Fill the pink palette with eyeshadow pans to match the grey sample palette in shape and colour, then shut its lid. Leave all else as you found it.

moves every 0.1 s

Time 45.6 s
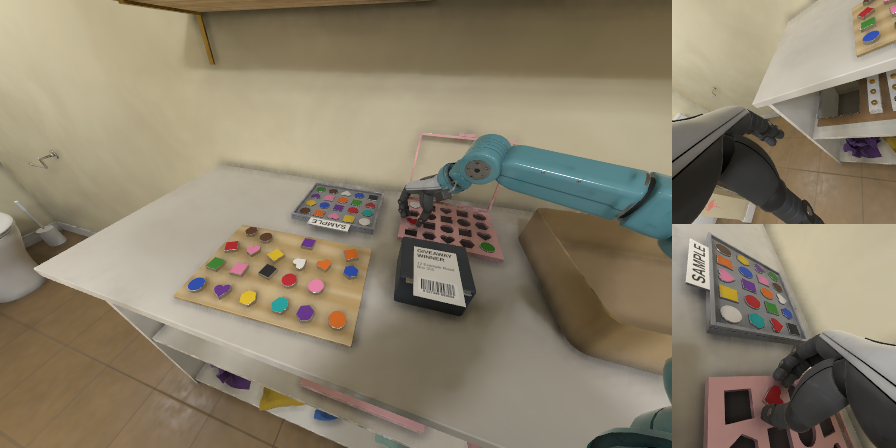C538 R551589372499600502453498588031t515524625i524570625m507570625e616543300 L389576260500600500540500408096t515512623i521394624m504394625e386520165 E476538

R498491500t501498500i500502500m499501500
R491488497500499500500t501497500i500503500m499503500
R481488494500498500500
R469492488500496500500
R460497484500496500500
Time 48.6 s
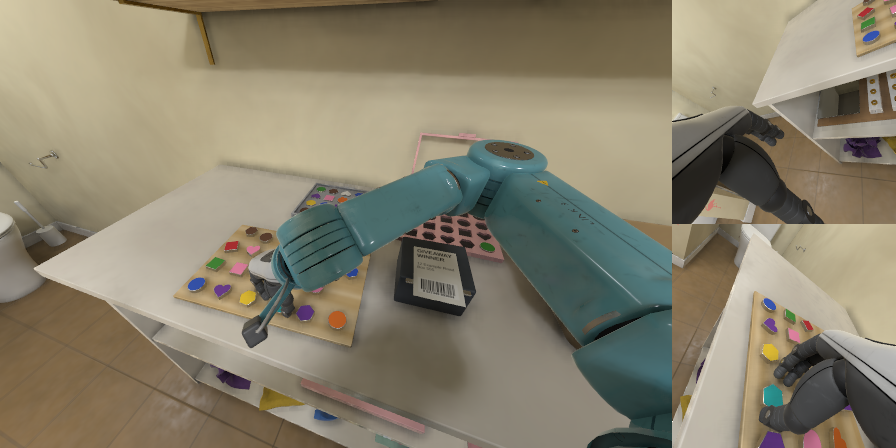C538 R475589311499600501430499571037t515521625i524573625m506573625e558539328 L389576260500600500540500408096t515512623i521394624m504394625e386520165 E476538

R500505500
R500503500
hold
hold
Rt500505500i500497500m500497500
Rt500507500i500495500m500492500
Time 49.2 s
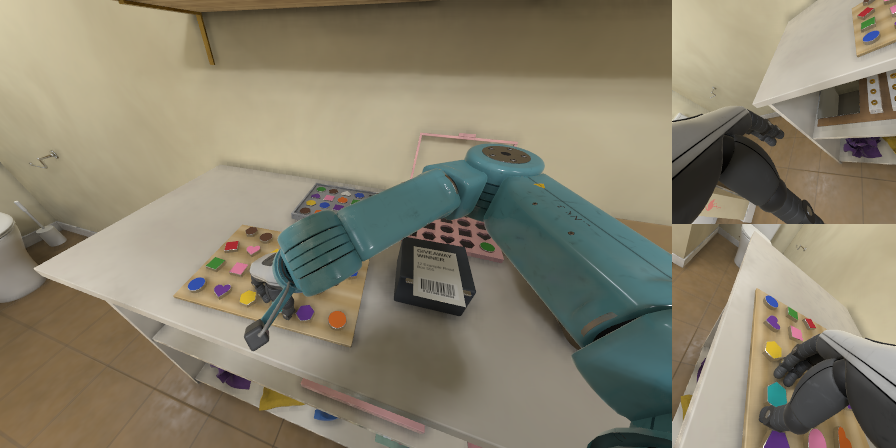C538 R475591311499600501430499571036t515521625i524572625m506573625e558540328 L389576260500600500540500408096t515512623i521394624m504394625e386520165 E476538

Ri500495500m500490500
Rt500506500i500495500m500495500
Rt500501500i500495500m501500500
Rt500504499i500499500m500498499
Rt500507498i500499499m500495498
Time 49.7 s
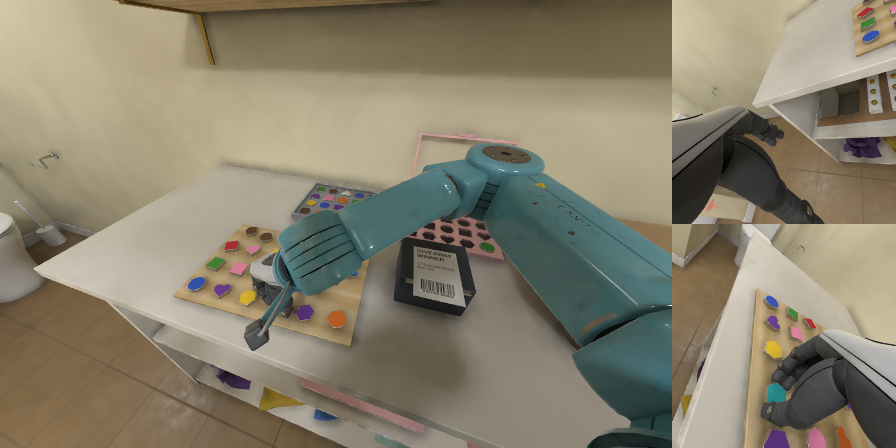C538 R475591311499600501430499571026t516525625i524566626m506567626e558540328 L389576260500600500540500408096t515512623i521394624m504394625e386520165 E476538

hold
Rt500507498i499497499
hold
R500500500
R500499500i500498500
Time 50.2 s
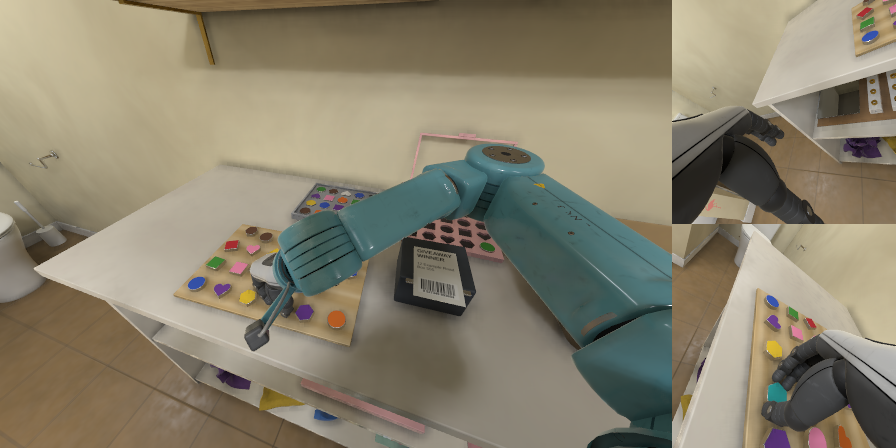C538 R475591311499600501430499571024t516527624i524566625m506566625e558540328 L389576260500600500540500408096t515512623i521394624m504394625e386520165 E476538

R500498500t499505499m500496499
R500494500
R501491501
R506488506t500505499
R514487513
